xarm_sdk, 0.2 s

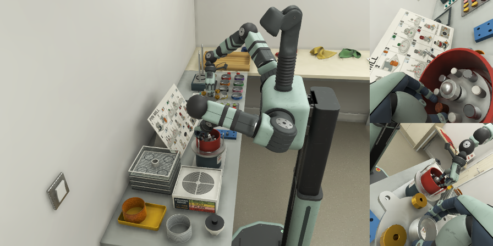R 390 -445 271, 0 0 -100, -1 100 0, 35, tips 13 15 104, 20 62 105, 6 63 105, -9 36 47. L 395 -121 173, 0 1 -100, -70 72 1, 11, tips 12 -22 104, 13 -56 105, 5 -37 62, -8 -34 55. Base. Camera 187 1135 1118, 19 -81 -55, -98 -19 -5
right.set_servo_cartesian([389.8, -445.1, 271.3, 179.8, 0.1, -179.3])
right.set_gripper_position(367)
right.move_thumb(12.8, 15.2, 104.3)
right.move_index(19.7, 62.2, 105.4)
right.move_middle(5.7, 63.1, 104.8)
right.move_ring(-9.1, 36.1, 46.7)
left.set_servo_cartesian([394.8, -121.1, 173.2, 179.4, 0.4, -135.9])
left.set_gripper_position(120)
left.move_thumb(12.5, -22.3, 104.1)
left.move_index(12.8, -55.8, 105.2)
left.move_middle(5.3, -36.6, 62.4)
left.move_ring(-8.2, -33.9, 55.4)
base.move(0.0, 0.0, 0.0)

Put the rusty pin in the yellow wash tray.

right.set_servo_cartesian([389.8, -444.5, 272.9, 179.7, 0.1, -179.3])
right.set_gripper_position(208)
right.move_thumb(15.9, 45.4, 94.3)
right.move_index(17.2, 46.1, 101.4)
right.move_middle(5.2, 47.9, 99.2)
right.move_ring(-9.1, 36.2, 46.7)
left.set_servo_cartesian([393.8, -120.7, 169.6, 179.4, 0.4, -135.9])
left.set_gripper_position(117)
left.move_thumb(12.5, -22.2, 104.1)
left.move_index(12.4, -55.7, 105.3)
left.move_middle(5.2, -36.6, 62.4)
left.move_ring(-8.2, -33.9, 54.7)
base.move(0.1, -0.1, 0.0)
